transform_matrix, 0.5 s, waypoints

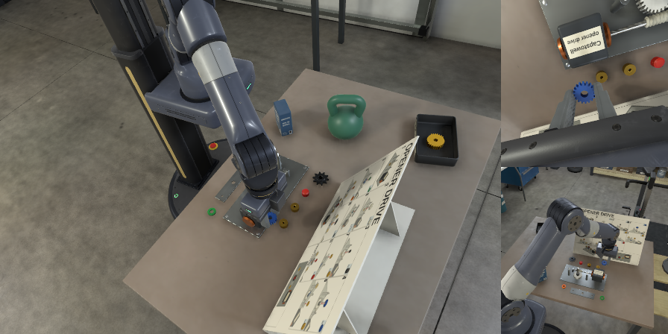R 482 -344 819, 0 -1 -100, 10 100 -1, 30. Base. Camera 754 -677 1541, -42 48 -77, 86 48 -17
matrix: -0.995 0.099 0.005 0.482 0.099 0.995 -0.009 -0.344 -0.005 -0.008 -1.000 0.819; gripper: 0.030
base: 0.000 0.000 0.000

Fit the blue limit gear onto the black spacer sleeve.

matrix: -0.995 0.099 0.002 0.417 0.099 0.995 -0.006 -0.234 -0.002 -0.005 -1.000 0.859; gripper: 0.000
